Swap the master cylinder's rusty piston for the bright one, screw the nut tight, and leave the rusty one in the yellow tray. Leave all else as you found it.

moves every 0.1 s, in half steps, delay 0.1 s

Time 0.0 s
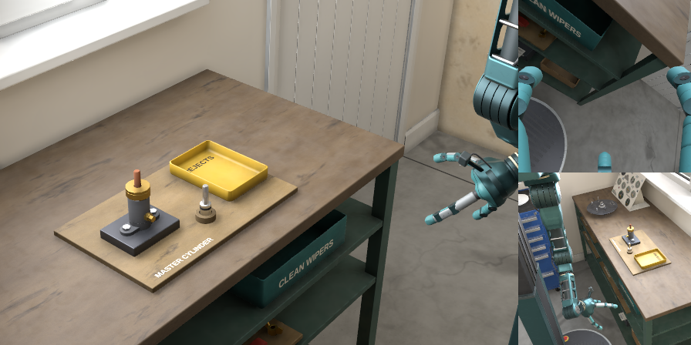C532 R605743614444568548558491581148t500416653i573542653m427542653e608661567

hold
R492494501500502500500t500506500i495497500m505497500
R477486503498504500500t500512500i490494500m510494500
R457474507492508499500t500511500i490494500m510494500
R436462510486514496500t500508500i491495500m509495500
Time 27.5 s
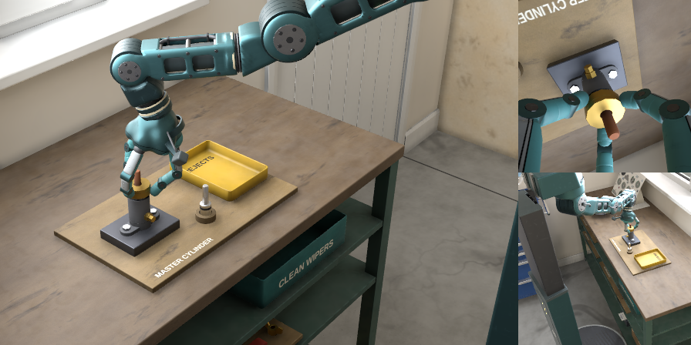C532 R453713576472596492408471474040t500471652i524514652m476514651e516638579

R498498504500382500500i486491493m512492494
R496498503500382500500i487491493m512492494
R496498501502382500500i486490493m513491494
R496498499502382502500i486490493m513491494
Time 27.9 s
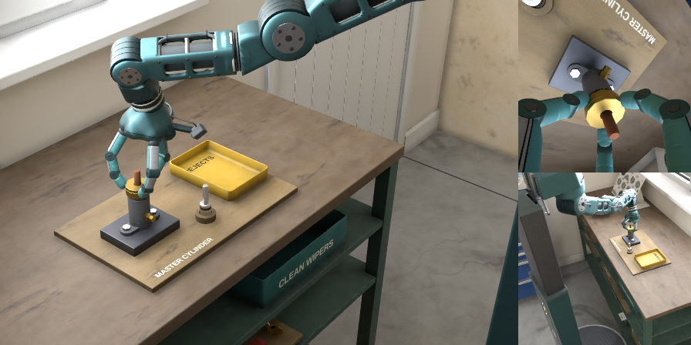C532 R452713576486596475453471417040t500471652i524514651m476514651e516637579

R496498499500382502500t500514495i485490493m514491494
R496498499500382500500i485490493m514490493
R496498498502382500500i485489493m514490493
R497498496500382502500i486490493m514490493
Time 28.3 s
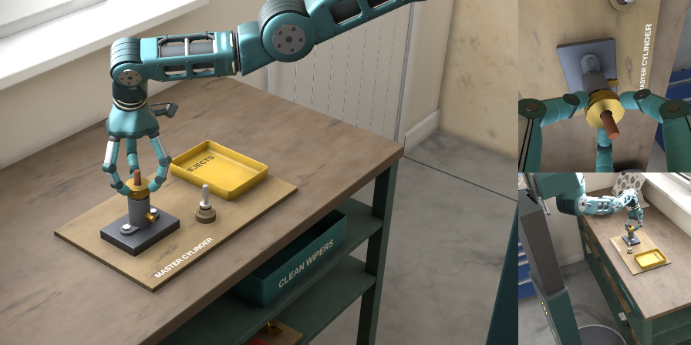C532 R452713576514596475544471415040t500471652i524514651m476514651e516637579

R499498496500382502500i486490494m514490494
R499498496500386502500i486490494m514490494
R499498496500404500500i486490494m514490494
R501498496498428500500i487490494m513490494
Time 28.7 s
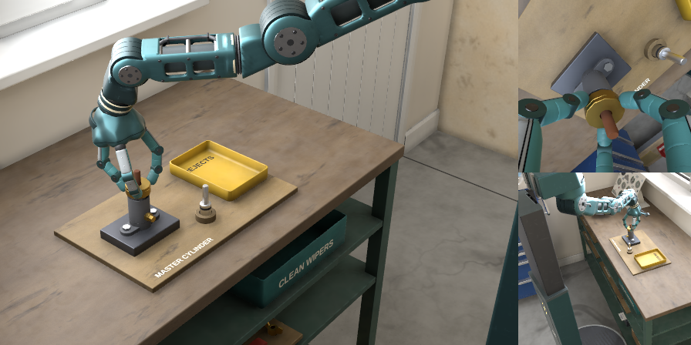C532 R452713576528596493592472474040t500471652i524514651m476514651e516638579

R500500498498460500500t500513495i487490494m513491494
Ri488490494m512491494
R502498498500498502500t500512495i488490494m512491494
Ri488490494m512491494
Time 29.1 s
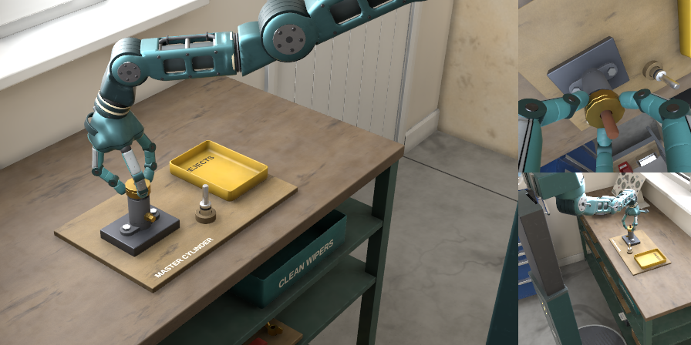C532 R452713576528596498596472491040t500471652i524514651m476514651e517639579

Ri488490494m512491494
Rt500510497i491492496m509493496
Rt500503499i497497499m503498499
R502500500500502500500t500499500i501500500m499500500
Rt500499500
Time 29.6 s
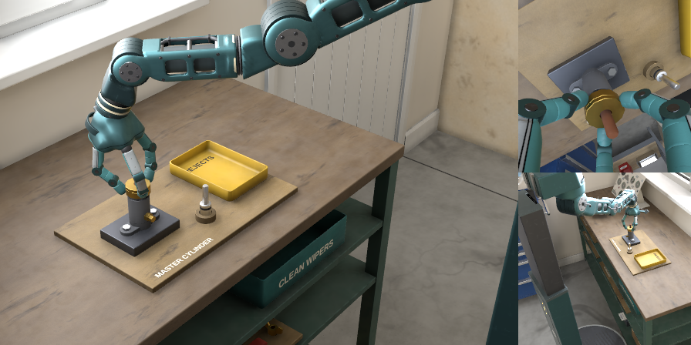C532 R452713576528596497596472491042t500469652i525514652m475514652e517639579

R502500500500508500500t500499500i501501500m499501500
R502500500501538506500t500498500i502501500m498501500
R504500502504572515500t500497500i503502500m497502500
R506500501510590519500i503502500
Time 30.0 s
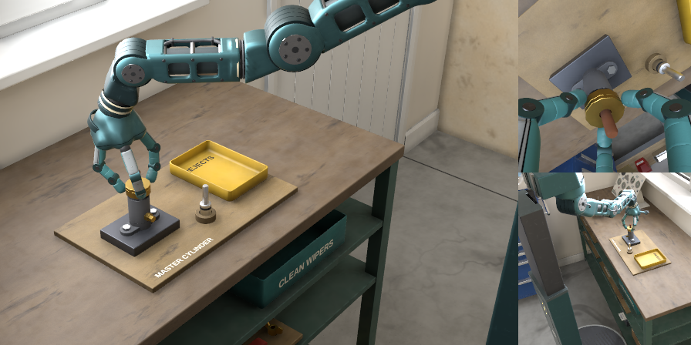C532 R452713576524597493593475472046t500467652i527516652m473515652e519642579

R504500499512594518500m498501500
R502500498516594516500t500499500i502501500m498501500
R500498498519592512500m498501501
R501498496515578508500
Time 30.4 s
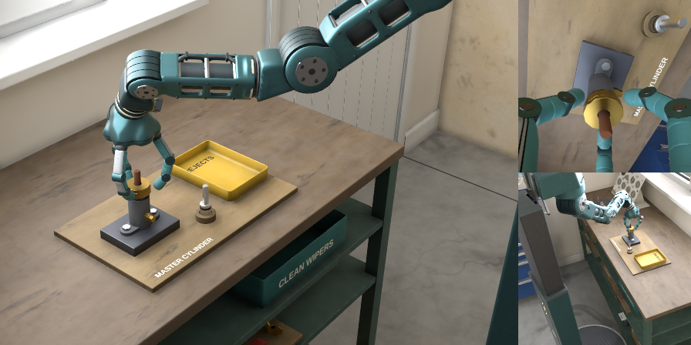C532 R452713576503600495547494412052t500465652i530517652m470517652e524648573

R498498498511556505500i501501500
R500498500508530503500m499500500
R500498500504510501500
hold
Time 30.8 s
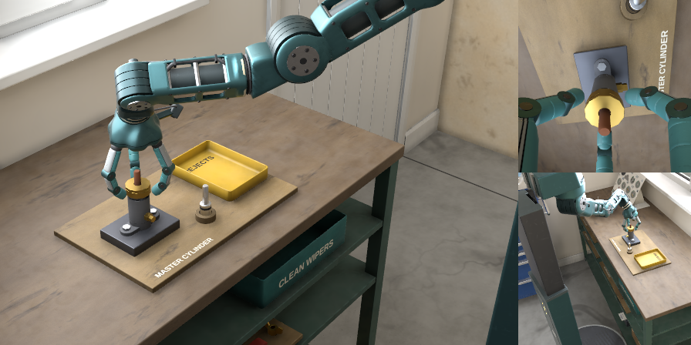C532 R452713576500600500522500402054t500465652i531518652m469518653e520643570

hold
Rt500502500i499499500m502499500
Rt500505500i497498500m504497500
R500500500498498500500
Rt500505500i497498500m504497500
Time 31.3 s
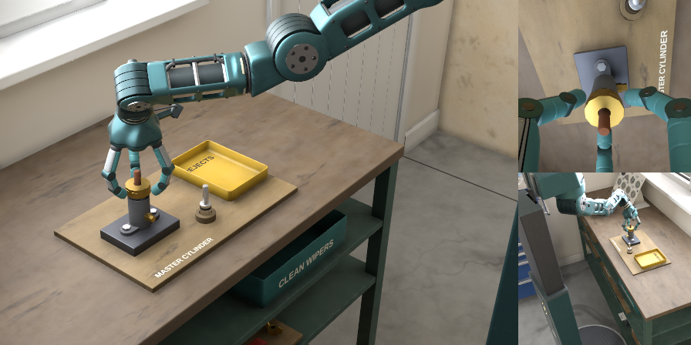C532 R452713576500600500522500402049t500468652i529517652m472516652e520642570

R500500500500498500500t500504500i497498500m504497500
Rt500501500i497498501
R500500500500498500500t500499500i497498501m500500499
R500502500500494500500t500506498i495497498m507496497
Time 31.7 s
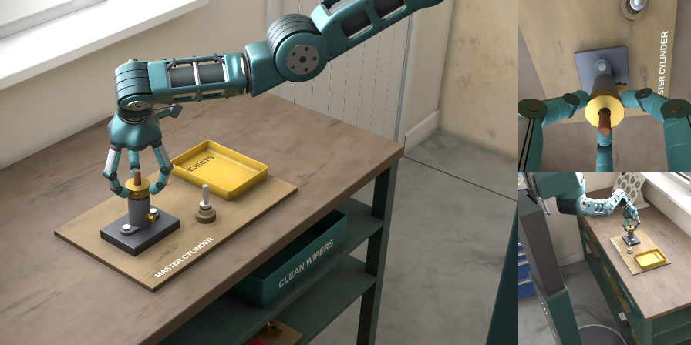C532 R452713576500600500523500403043t500470653i526515653m474515653e520642570

R500502500500476500500t500516494i484491492m518490492
R500500500500454500500t500523490i475486486m527484486
R502500500500426500500
R502498500500404500500t500520491i478487488m524486487
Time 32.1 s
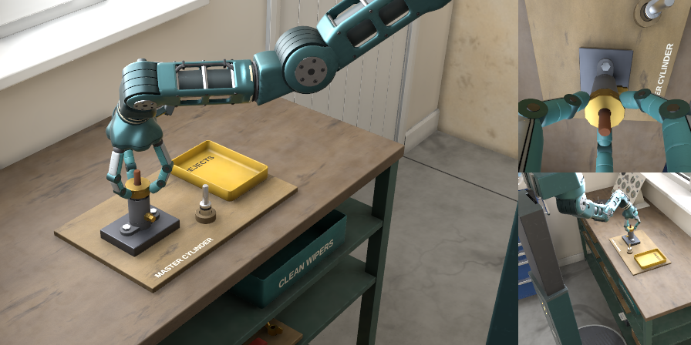C532 R452713576500600500554500416039t500472652i524514651m476514652e527651572

R502498500500394500500t500519492i478488489m523487488
R502498500500394500500i479488490m523487489
R500494500500410502500
R500490500500434502500i480488490
